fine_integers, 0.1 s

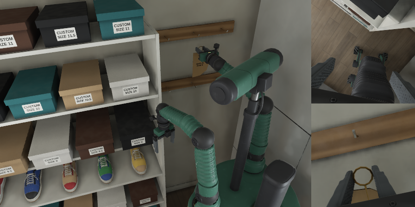R 608 -323 1608, 91 -40 0, -40 -91 0, 36. L 424 152 1199, 0 0 -100, 0 -100 0, 110. Camera -341 765 2169, 66 -49 -56, -62 -78 -5
60841,-32261,160800,19945,-4210,19888,3640,42352,15191,119897,-31411,11,40,11000

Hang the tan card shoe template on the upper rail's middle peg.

60813,-32195,162830,19915,-4211,19924,33,42336,15187,121963,-31422,8,30,11000
